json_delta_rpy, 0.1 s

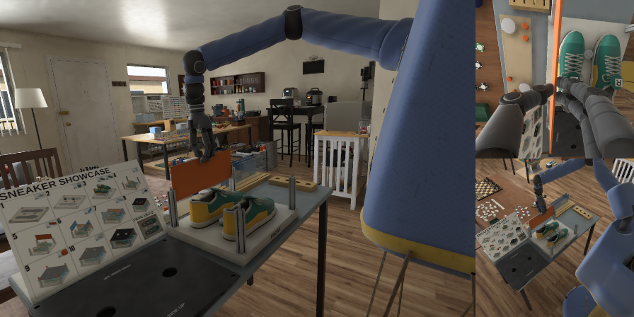R 810 -54 254, -7 -2 -100, -100 -7 7, 0, tips 0 -11 176, 15 9 178, -15 9 177. Base. Camera 55 610 476, 64 -74 -23, -76 -65 -4

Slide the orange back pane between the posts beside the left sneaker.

{"arm": {"position": {"x": 0.0, "y": 0.3, "z": -13.8}}}
